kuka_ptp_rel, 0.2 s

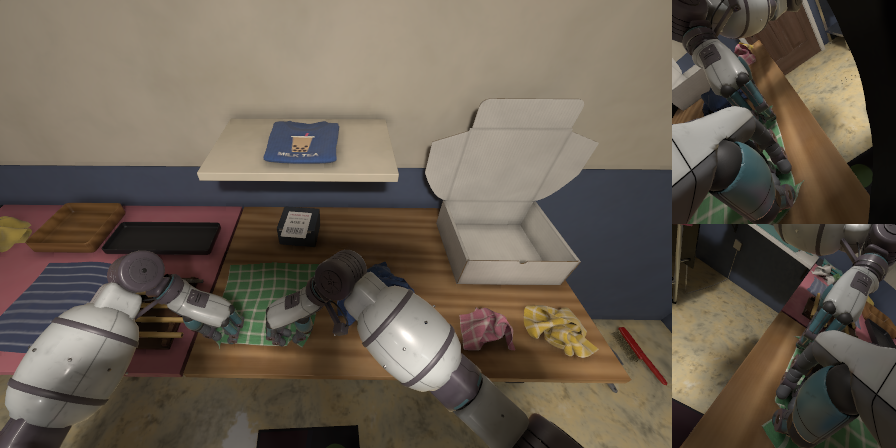R joints 39 17 -45 104 53 -78 -39, 513 107 800, 0 1 -100, 0 100 1, 9, tips 22 48 152, 30 82 154, 6 71 154. L joints 22 34 -6 105 72 -93 -71, 519 281 800, 1 0 -100, 0 100 0, 9, tips 22 -49 151, 30 -84 154, 6 -71 153. Torso joints 524. Base. Head 0 43. Camera 163 -1 1504, 73 0 -68, 0 -100 0

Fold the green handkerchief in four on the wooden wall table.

R: PTP_REL {A1 0.11, A2 0.00, A3 0.05, A4 -0.03, A5 0.08, A6 -0.07, A7 -0.01}
R: GRIP(10.3)
L: PTP_REL {A1 0.03, A2 0.02, A3 0.03, A4 0.09, A5 0.03, A6 -0.05, A7 0.08}
L: GRIP(12.0)
L: SET_thumb({thumb_x 0.1, thumb_y 2.1, thumb_z 0.7})
L: SET_index({index_x 0.0, index_y -1.3, index_z 0.2})
L: SET_middle({middle_x 0.0, middle_y -1.1, middle_z 0.7})
